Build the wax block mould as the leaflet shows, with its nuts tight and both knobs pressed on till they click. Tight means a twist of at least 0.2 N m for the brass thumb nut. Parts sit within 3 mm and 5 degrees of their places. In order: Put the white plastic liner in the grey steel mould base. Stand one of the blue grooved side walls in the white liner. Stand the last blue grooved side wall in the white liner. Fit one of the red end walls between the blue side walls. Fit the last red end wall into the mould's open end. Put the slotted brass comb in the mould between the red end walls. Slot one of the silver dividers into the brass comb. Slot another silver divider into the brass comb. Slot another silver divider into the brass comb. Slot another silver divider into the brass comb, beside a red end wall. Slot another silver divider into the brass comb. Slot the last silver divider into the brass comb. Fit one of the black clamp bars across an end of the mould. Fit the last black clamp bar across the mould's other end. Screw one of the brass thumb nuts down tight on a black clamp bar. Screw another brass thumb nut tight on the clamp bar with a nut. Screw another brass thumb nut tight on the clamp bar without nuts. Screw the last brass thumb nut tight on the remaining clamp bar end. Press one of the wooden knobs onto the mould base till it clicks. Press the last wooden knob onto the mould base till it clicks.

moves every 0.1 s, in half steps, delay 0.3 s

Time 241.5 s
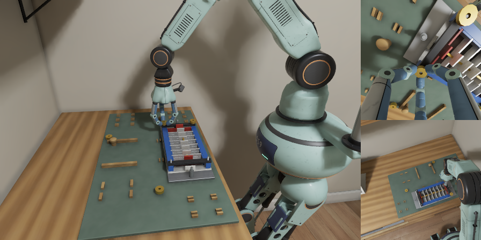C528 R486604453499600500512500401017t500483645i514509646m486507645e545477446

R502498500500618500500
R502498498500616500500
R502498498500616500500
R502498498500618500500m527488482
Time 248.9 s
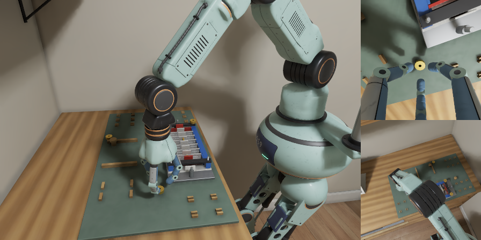C528 R488608372500600500575500434035t500475646i522512646m478513647e543488407

R499514504502478500500
R499518504500478502500
R500522502500486502500
R500522500
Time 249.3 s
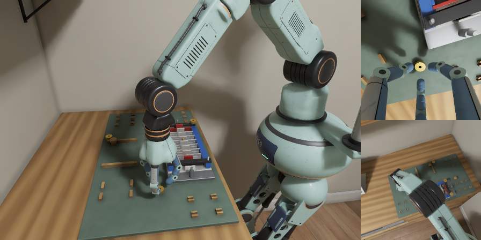C528 R488609373501600501581500441035t500475646i522512646m478513647e543489407

R500516500
R500510500t500504500i497498500m504497500
hold
Rt500504500i496498500m505497500
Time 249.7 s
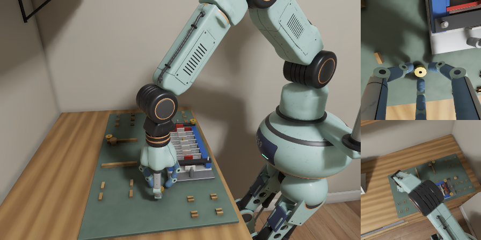C528 R488614373500600501585501448035t500475646i522512646m478513647e541491406

Rt500504500i496498500m505497499
Rt500504500m505497499
Rt500504500i496498500m505497499
Rt500499500i496498500m501500500
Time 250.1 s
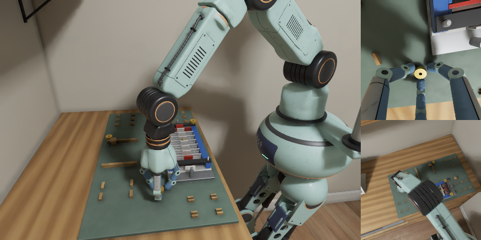C528 R488614373500600501585501448027t500479646i518510646m481511647e541491406

Rt500501500i499500500
Rt500505498i495497497m506497497
Rt500509496i490494494m512494494
R500498500t500511495i487493493m515492493
R500482500m513492493
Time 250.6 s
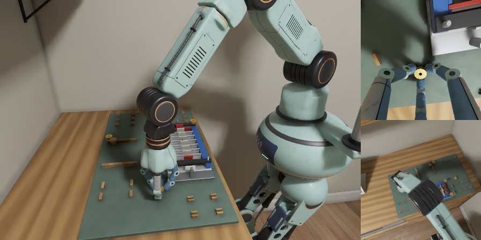C528 R488614373500600501585501448022t500481647i516509647m483510647e541491406

R500466502500498500500
R501454506500494500500
R504446511500488498500
R509444523500476498500
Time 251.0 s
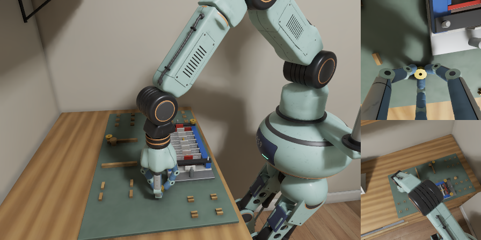C528 R488613373500600501585501448018t500483646i514509646m485509646e542490406

R513452536500462500500
R520468557500442500500
R525484573500426500500
R522500569500430500500
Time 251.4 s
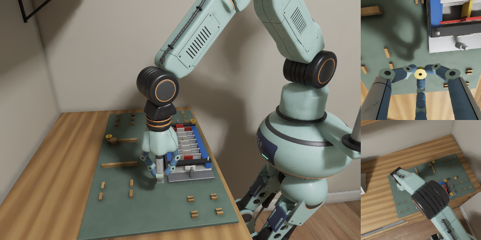C528 R489602376500600501590500457018t500482646i514509646m485509646e546483410

R517510554502444500500
R510514531502468498500
R504514511500488498500
hold
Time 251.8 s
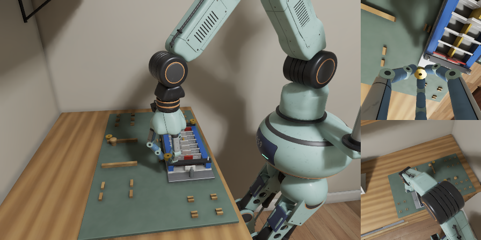C528 R494598390499600500600501504018t500483646i514509646m485509646e551475418

R500502500
hold
hold
R500502500502500502500i489493494
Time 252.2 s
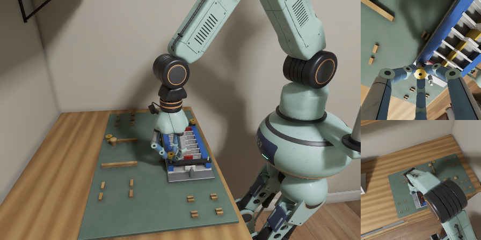C528 R495600394500600500598500519018t500483646i514509646m485509646e551475420

R500504502505500505500
R500506502
R500506500
R500506500
R498506500
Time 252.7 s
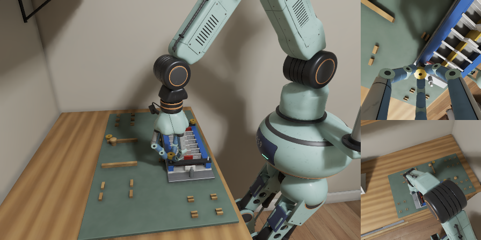C528 R495601394498600503598502519018t500482646i514508646m485509646e551475419

R500508500
R500510500
R500508500
hold
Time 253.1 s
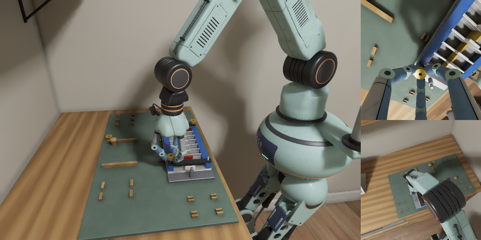C528 R495602394498600503598502519018t500482646i514508646m485509646e550476419

hold
R500500502500548502500
R500500502498598502500
R500500500498616502500
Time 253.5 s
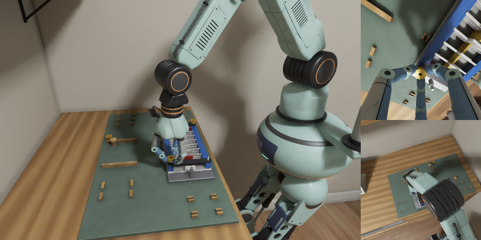C528 R495604394498600503598502519018t500482646i514508646m485509646e550477418

R498500502498616502500
R498500502499618504500m511491493
R500500502499618504500
R500500502498618502500
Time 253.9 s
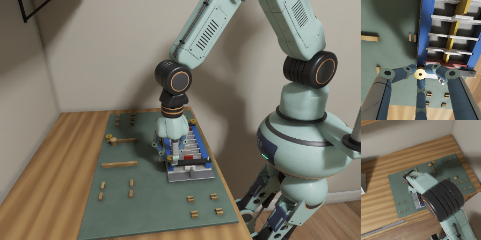C528 R495604394498600503593503462018t500483646i514508646m485510646e549477418

R498500502496618503500
R498500502496616503500
R498500502498614502500
R498500502498616502500
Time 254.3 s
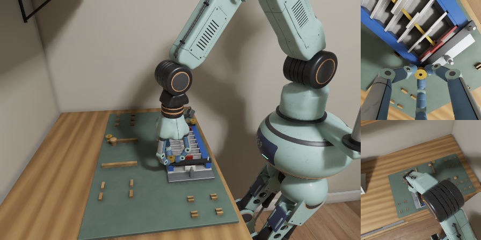C528 R495604394498600503529503404018t500483646i514509646m484510646e549477418

R500500502499616504500
R500500502499618504500
R500500502498616502500
R501500504496616503500
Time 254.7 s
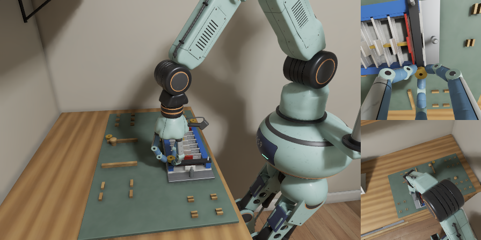C528 R495604394498600502435500424018t500483646i515509646m485510646e549477418

R501500504497618505500
R500498502499618504500m510490494
R500498502498618502500
R500500502498616502500
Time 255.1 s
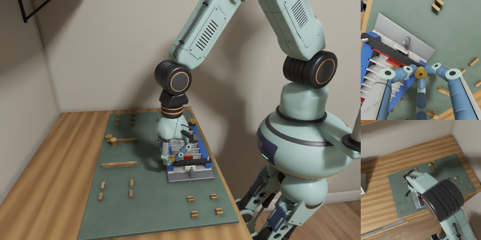C528 R495604394497600502400497502018t500483646i515508646m485510645e550477418

R500500502498616502500
R500498502499618504500
R500498502499618504500
R500500502498616502500
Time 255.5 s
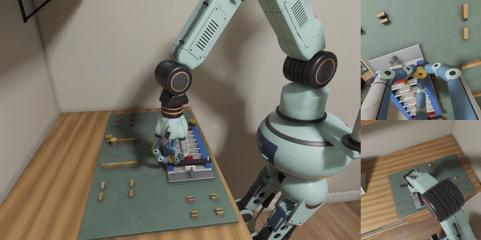C528 R495604394497600502430496572018t500483646i515508646m485509646e549477418

R500500502498616502500t500508496i491496496m508493496
R500500502499616504500t500503499i497499499m503498499
R500498500499608504500t500499500i501501500m499501500
R500500500498568502500t500497500i503501500m498502500
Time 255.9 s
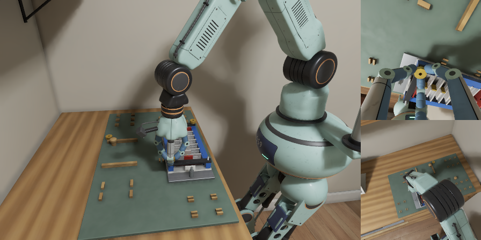C528 R495604394497600503512498599018t500482646i515508646m485509646e549477418

R500500500500524500500i503501500
hold
R500500500
R500500500500490500500t500499500i501501500m499500500
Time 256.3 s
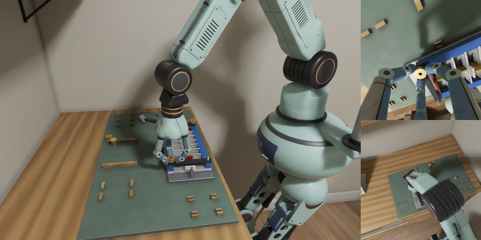C528 R495604394497600503575500566023t500480646i516509646m483511646e550477418

R500500500500452500500i501501500
R500500500502412498500t500499500i501502500m498500500
R500500500502392498500i501501500
R500500500502390498500m499501500
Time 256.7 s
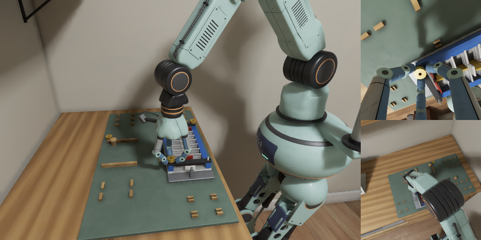C528 R495604394497600503575500567026t500479646i518510646m482511646e549477418

R500500500504390497500
R500500500504390497500
R500500500501388496500
R500500500501390496500
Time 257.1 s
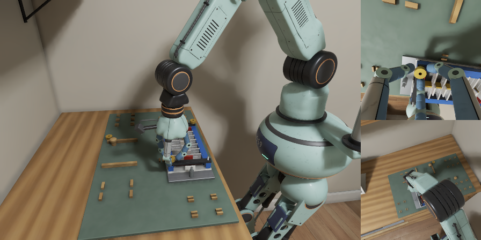C528 R495604394497600503510498599028t500478646i519511646m481511646e550477418

R500500500502388498500
R500500500502390498500
R500500500503388495500
R500500500503390495500
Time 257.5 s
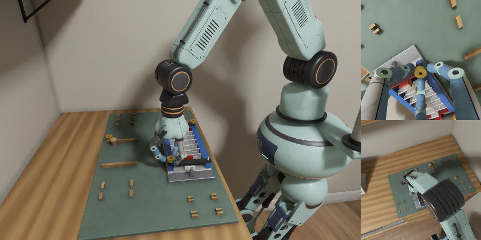C528 R495604394497600502432496573029t500478646i519511646m480512646e550477418

R500500498502390498500
R500500500502390498500
R500500500502388498500
R500500500501390496500
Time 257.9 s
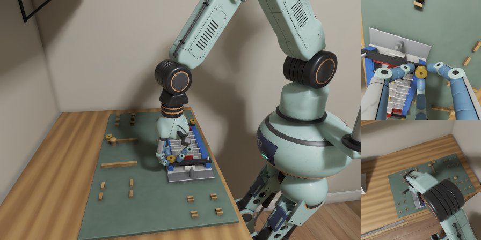C528 R495604394497600502401498488029t500478646i519511646m480512646e550477418

R500500500503390495500
R500500500504390497500
R500500498502390498500
R500500498502390498500
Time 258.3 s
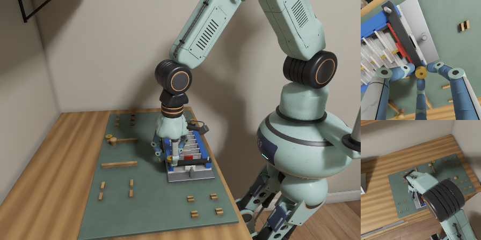C528 R495604394498600502435500424029t500478646i519511646m480512646e549477419

R500500500502390498500
R500500500502388498500
R500500500504388497500
R500500500504390497500
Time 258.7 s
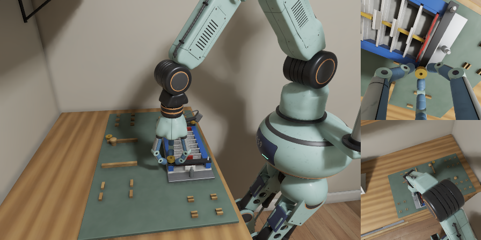C528 R495604394498600502524503403029t500478646i519511646m480512646e549477418

R500500500502390498500
R500500500502388498500t500504500i497498500m503498500
R500500500504390497500
R500500500504398497500t500504500i497498500m503498500
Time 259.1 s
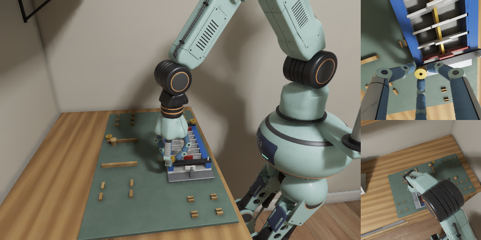C528 R495604394498600503583504444029t500478646i519511646m480512646e549477418

R500500500502436498500t500504500i496498500m504498500
Rt500499500i500501500m504498500
Rt500501500i499500500m501499500
Rt500505498i494496497m506497497
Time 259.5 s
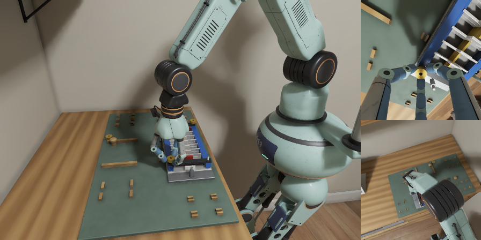C528 R495604394497600503596502529022t500481646i517509646m483510646e549477418

R500500500500508500500t500507497i492495496m507496496
R500500500498546500500i494496497m506497497
R500500500498588502500t500506497i493496496m507496496
R500500500499608504500t500507497i491496496m508494496
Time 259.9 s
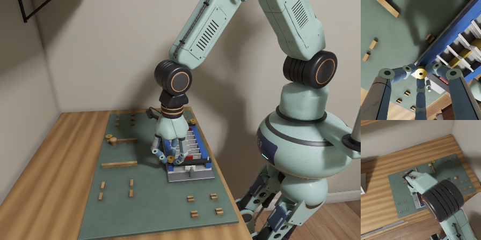C528 R495604394497600503595501532021t500481647i516509646m484509647e550477418

R500500500499610504500t500508497i490495495m509493495
R500500500496610503500t500509496i488495494m510493494
R500500500496610503500t500510495i487494493m512492493
R500498500498610502500i487494494
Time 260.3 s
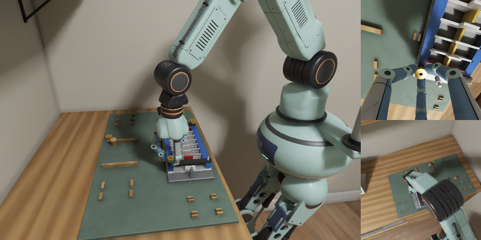C528 R495604394497600503594503467019t500483646i516508646m485509646e549477418

R500498500498612502500
R500498500498610502500
R500498500499610504500
R500500500499612504500
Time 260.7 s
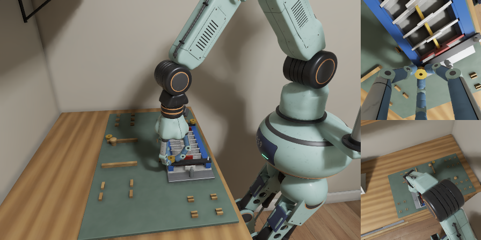C528 R495604394498600503539503408018t500483646i515508646m485509646e549477418

R500498500496610503500
R500498500496612503500
R500498500498612502500i487495494m511491493
R500498500499612504500
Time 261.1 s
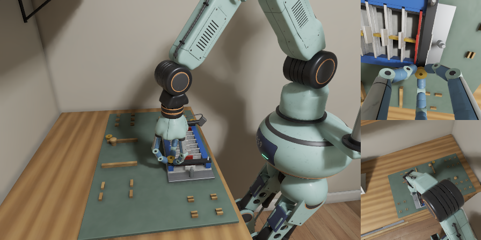C528 R495604394498600503457501410018t500483646i515508646m485510646e549477418

R500498500499610504500
R500498500498610502500
R500498502496610503500
R500498502497610505500
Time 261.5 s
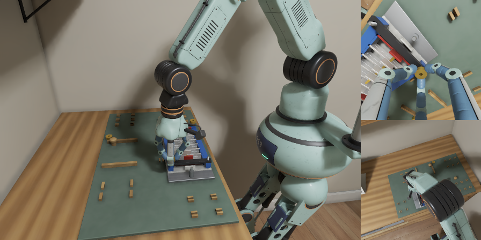C528 R495604394497600502407498462018t500483646i515508646m485509646e549477418

R500498502499610504500
R500498502498610502500
R500498502498610502500
R500498502498612502500
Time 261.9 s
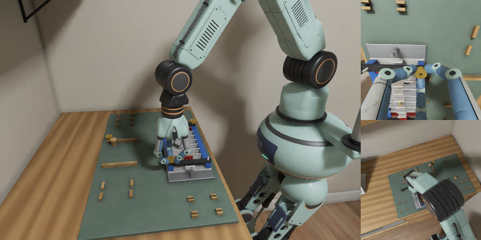C528 R495604394497600502410496544018t500483646i515508646m485509646e550477418

R500498502498610502500
R502498502499610504500
R502498500499610504500t500507497i490497496m509493495
R502498500498610502500t500503499i497499499m503498499
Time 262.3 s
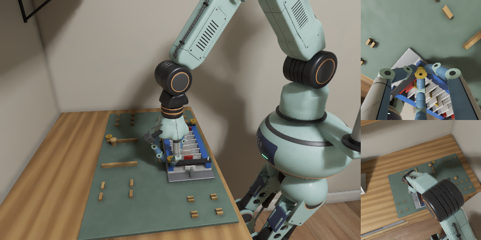C528 R495604394497600502473497596018t500483646i515508646m485509646e549477418

R502498500498604502500t500499500i501500500m499501500
R500498500498564502500t500497500i502501500m497502500
R500498500500522500500i502502500
hold
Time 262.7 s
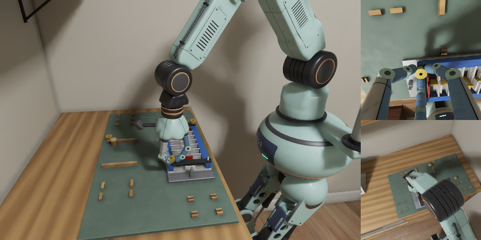C528 R495604394497600503554499584019t500482646i516508646m485509646e549477418

Rt500499500
R500502500500492500500t500498500i501501500m499500500
R500502500500452500500i501501500m499500500
R500500500502410498500i501501500m499500500
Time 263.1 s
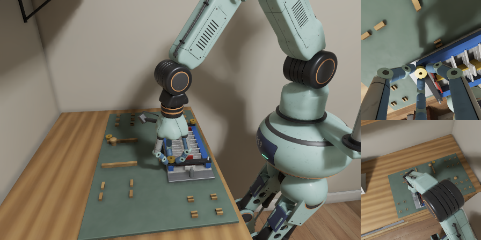C528 R495603394498600503576500565025t500480646i518510646m482511646e549477418

R500498500502392498500i501501500
R500500500502390498500
R500500500502390498500
R500500500504388497500
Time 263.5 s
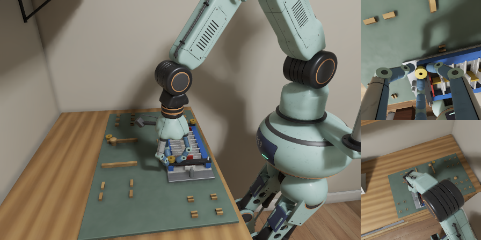C528 R495604394497600503539498592028t500478646i519511646m481511646e550477418

R500500500504390497500
R500500500501390496500
R500500502501392496500
R500502502502390498500
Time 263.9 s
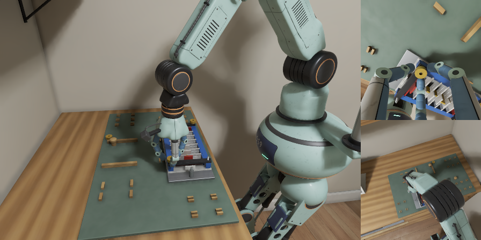C528 R495604394497600503467496594029t500478646i520511646m481511646e550477418

R500500500502388498500
R500500498504390497500
R500500498504390497500
R500500500501390496500
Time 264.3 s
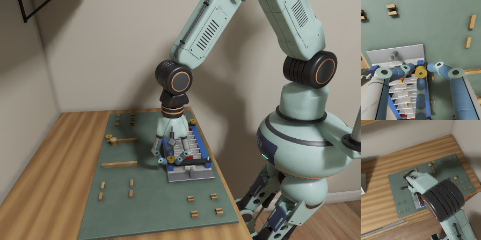C528 R495604394497600502404496528029t500478646i520511646m481511646e550477418

R500500502501390496500
R500500500504388497500
R500500500504388497500
R500500500502388498500
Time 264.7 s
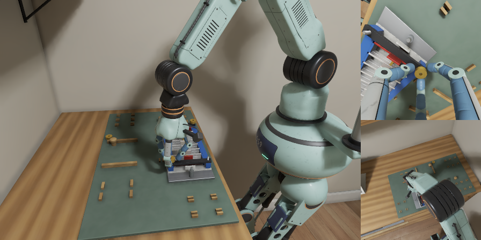C528 R495604394497600502415499448029t500478646i520511646m481511646e549477418

R500502500501390496500
R500500500504390497500
R500500500504388497500
R500500500502388498500
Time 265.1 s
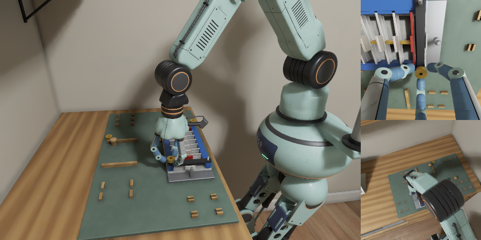C528 R495604394497600502473501404029t500478646i520511646m481511646e549477418

R500500500502390498500
R500500500504388497500
R500500500504390497500
R500500500501390496500t500504500i496498500m503498500
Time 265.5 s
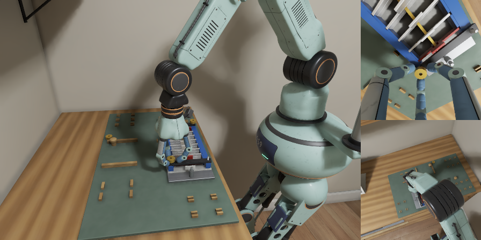C528 R495604394497600502562503422029t500478646i520511646m481511646e549477418

R500500500501390496500
R500502500502398498500i496498500m504498500
R500500500502434500500i496498500m504498500
Rt500499500i496498500m500501500
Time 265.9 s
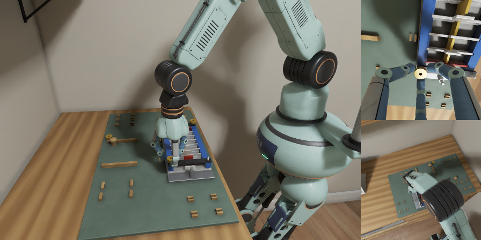C528 R495604394498600503600502494025t500480646i518510647m482510646e549477418

R500500500t500501500i499499500m502500500
R500500500500500500500t500505498i494496497m507497497
Rt500508497i490494494m511494495
R500500500500508500500i491495495m509495495
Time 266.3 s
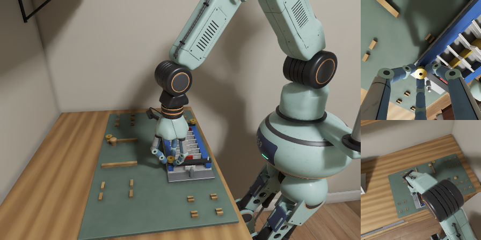C528 R495604394497600503595502533022t500480646i516509647m483509647e549477418

R500500500498546500500i491495495m509495495
R500500500498588502500
R500500500498608502500t500507497i490495495m509495496
R500500500498612502500t500508496i489495494m511494494
R500500500499610504500t500510496i487494493m512493494
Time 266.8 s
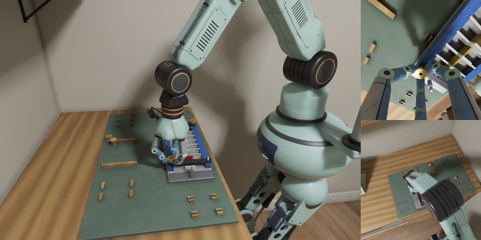C528 R495604394498600503598502518019t500481646i515508646m485508646e549477418

R500500500499610504500m513493493
R500498500496610503500i487494493
R500498500496610503500
R500500500498612502500
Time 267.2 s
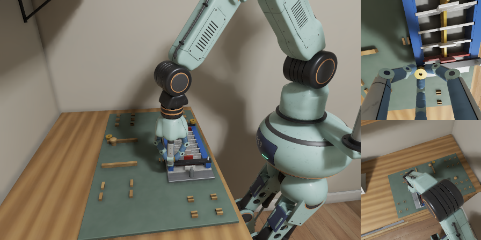C528 R495604394498600503580504440019t500482646i515508646m485509646e549477418

R500500500498612502500
R500498500498610502500
R500498500499610504500
R500500500499612504500
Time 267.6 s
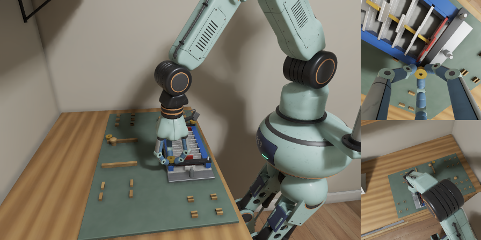C528 R495604394498600503508503400019t500482646i515508646m485509646e549477418

R500498500496610503500
R500498500496610503500
R500498500499612504500
R500498500499610504500i486495493m512491493
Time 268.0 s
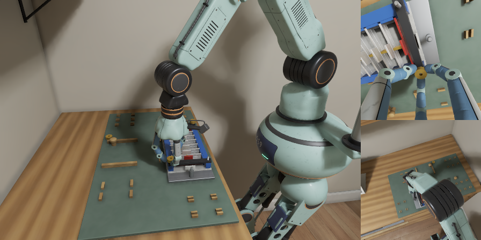C528 R495604394498600503424500435019t500482646i515508646m485509646e549477418

R500498500496610503500
R500498500496612503500
R500498500499610504500
R500498500499610504500
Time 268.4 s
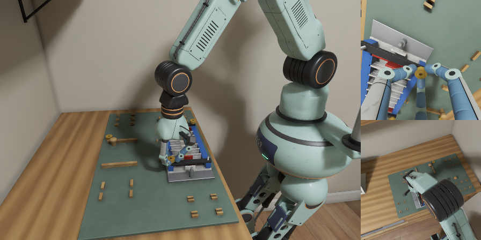C528 R495604394497600503400497503019t500482646i515508646m485509646e549477418

R500498500498610502500
R500498502498612502500i487493494m514493493
R500498502499612504500
R500498500499610504500
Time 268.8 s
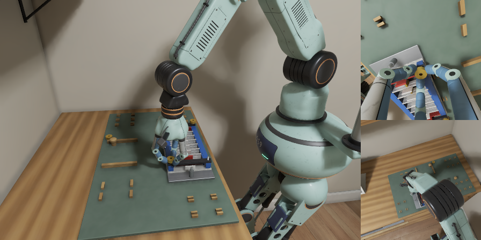C528 R495604394497600502435496576019t500482646i514509646m484508646e549477418

R500498500498610502500t500507497i490495495m510495495
R500498500498612502500t500502499i496498498m503498498
R500498500499602504500t500499500i501501500m499500500
R502498500498564502500t500497500i502502500m497501500
